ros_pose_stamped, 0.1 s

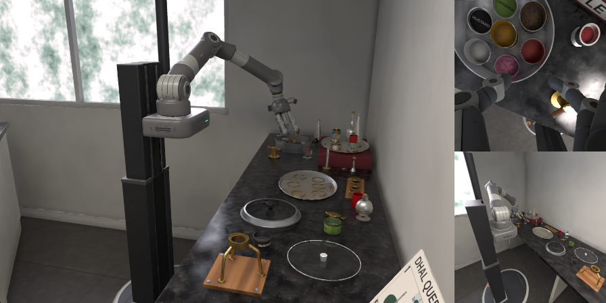R 434 567 128, 21 7 -98, 47 -88 4, 58, tips 0 -42 176, 30 120 161, 0 40 178, -30 120 161. Base. Camera 764 -1422 604, -30 91 -29, 95 31 -1
pose: {position: {x: 0.4335, y: 0.5670, z: 0.1278}, orientation: {x: -0.963, y: -0.246, z: -0.110, w: 0.007}}
gripper: {position: 0.0584}
thumb: {thumb_x: 0.0000, thumb_y: -0.0417, thumb_z: 0.1761}
index: {index_x: 0.0303, index_y: 0.1201, index_z: 0.1611}
middle: {middle_x: 0.0000, middle_y: 0.0400, middle_z: 0.1781}
ring: {ring_x: -0.0303, ring_y: 0.1200, ring_z: 0.1611}
base: {forward: 0.0000, left: 0.0000, turn_left: 0.000}

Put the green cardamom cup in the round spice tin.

pose: {position: {x: 0.4522, y: 0.5161, z: 0.1326}, orientation: {x: -0.967, y: -0.220, z: -0.128, w: 0.003}}
gripper: {position: 0.0592}
thumb: {thumb_x: 0.0000, thumb_y: -0.0415, thumb_z: 0.1762}
index: {index_x: 0.0303, index_y: 0.1251, index_z: 0.1571}
middle: {middle_x: 0.0000, middle_y: 0.0407, middle_z: 0.1782}
ring: {ring_x: -0.0303, ring_y: 0.1249, ring_z: 0.1566}
base: {forward: 0.0001, left: 0.0000, turn_left: 0.000}
